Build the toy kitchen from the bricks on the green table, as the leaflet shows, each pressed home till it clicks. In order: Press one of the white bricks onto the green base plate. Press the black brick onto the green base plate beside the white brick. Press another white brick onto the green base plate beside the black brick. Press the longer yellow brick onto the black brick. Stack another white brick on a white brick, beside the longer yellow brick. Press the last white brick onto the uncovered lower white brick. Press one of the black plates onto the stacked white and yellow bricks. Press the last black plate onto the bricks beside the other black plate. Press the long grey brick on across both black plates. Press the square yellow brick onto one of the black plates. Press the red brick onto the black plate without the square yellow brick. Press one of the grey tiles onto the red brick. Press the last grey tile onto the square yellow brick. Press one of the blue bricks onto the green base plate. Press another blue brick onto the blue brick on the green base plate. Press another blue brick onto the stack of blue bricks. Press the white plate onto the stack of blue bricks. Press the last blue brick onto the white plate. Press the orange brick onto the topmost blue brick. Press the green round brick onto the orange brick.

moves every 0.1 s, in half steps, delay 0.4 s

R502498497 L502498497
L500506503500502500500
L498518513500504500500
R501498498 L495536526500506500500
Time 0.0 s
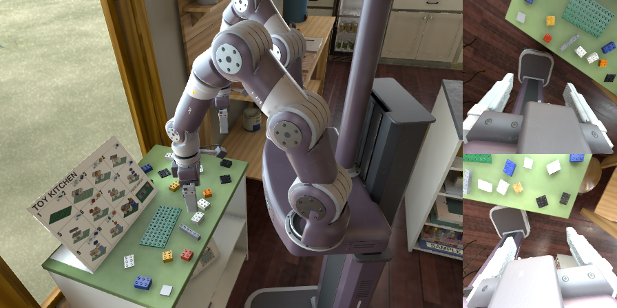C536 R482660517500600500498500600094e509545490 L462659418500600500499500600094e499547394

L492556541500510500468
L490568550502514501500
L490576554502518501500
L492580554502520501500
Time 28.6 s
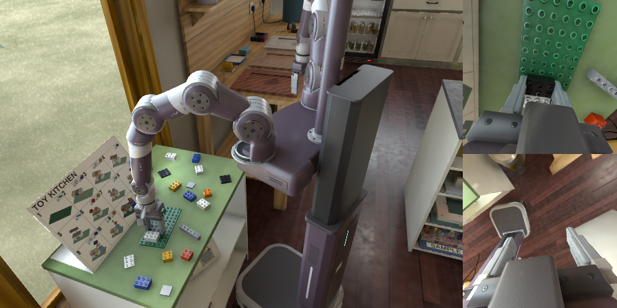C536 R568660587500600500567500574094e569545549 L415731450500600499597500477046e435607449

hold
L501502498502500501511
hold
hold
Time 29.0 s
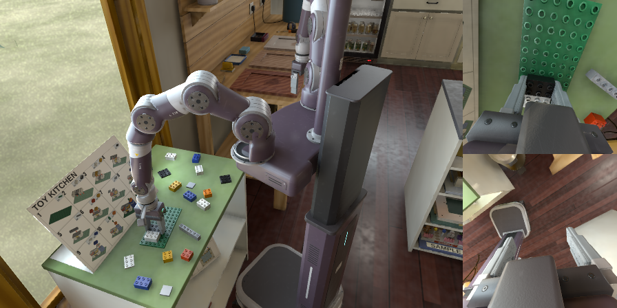C536 R568660587500600500567500574094e569544549 L415731451500600499597500477046e435607449

hold
L500498500
L500484500
L503468500
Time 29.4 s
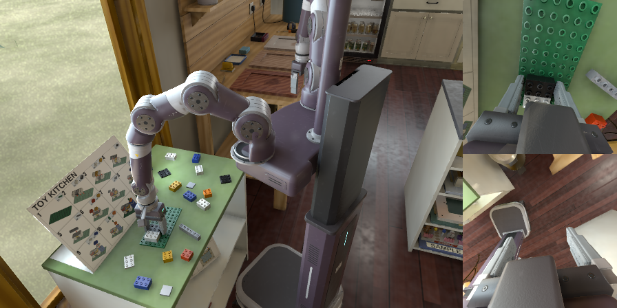C536 R568660587500600500567500574094e569544549 L415732450499600500597501477057e435607449

L507468500
L512476507498502499500
L529480519498508499500
L548480533501516498500
L563480546501522498500
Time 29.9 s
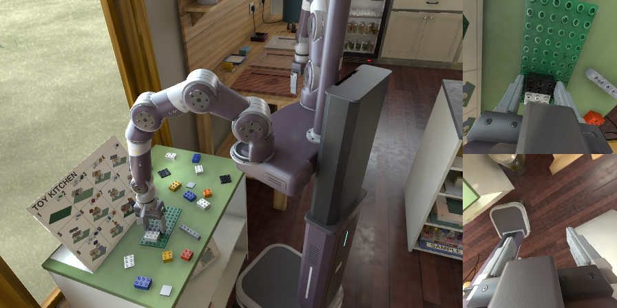C536 R568660587500600500567499574094e569544549 L415727451499600500597501477057e436602449

L575482553500526500505
L580492554500528500500
L581502552500530500500e522496561
Re501494508 L581510552500530500500e516506569
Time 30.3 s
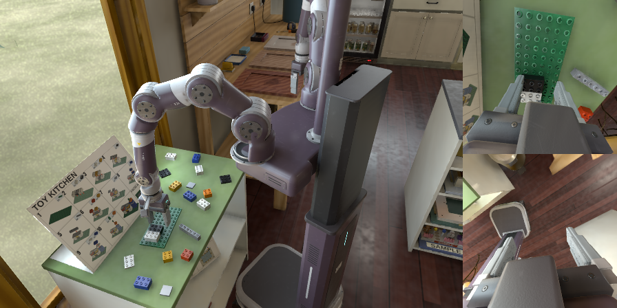C536 R568660587500600500567499574094e569544549 L423723456500600500595500469057e439597455

L580514554500528500500
Re501510486 L572512554501526498500e519510541
L564508548501522498500
L550506537500516500500
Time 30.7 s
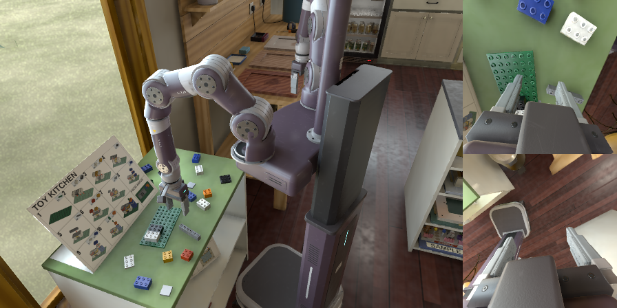C536 R568660587500600500567500574094e569544551 L440722468499600500586501449062e444595469

L531504525500510500500
L516504512
hold
hold
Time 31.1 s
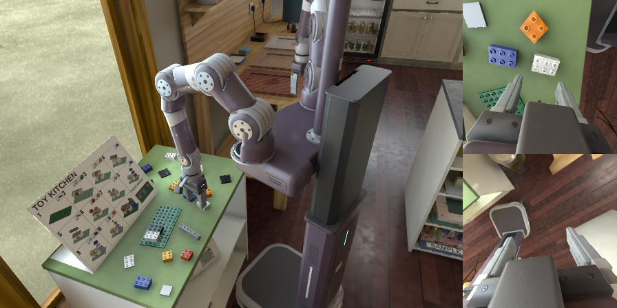C536 R568660587500600500567500574094e569545549 L453724478500600500576500435062e451597480

L500500497
hold
L500510500
L498522499501502498500
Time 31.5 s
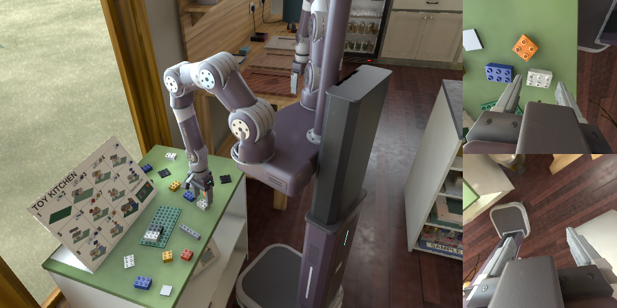C536 R568660587500600500567500574094e569545549 L458725482500600499573500432062e454598485

L500524497
L500520497
L501516498
L501514498
